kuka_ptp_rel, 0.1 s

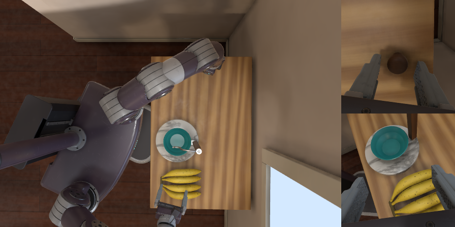R joints 2 49 0 123 68 46 13, 367 -51 1032, -14 67 -73, 98 19 -2, 94. L joints 56 65 23 80 0 12 -48, 282 514 832, -1 -1 -100, -13 99 -1, 50. Torso joints 852. Base. Camera 245 255 2172, -2 -2 -100, 90 43 -3

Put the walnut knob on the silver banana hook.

L: PTP_REL {A1 -0.09, A2 0.77, A3 0.02, A4 -0.64, A5 -0.01, A6 -0.15, A7 0.09}
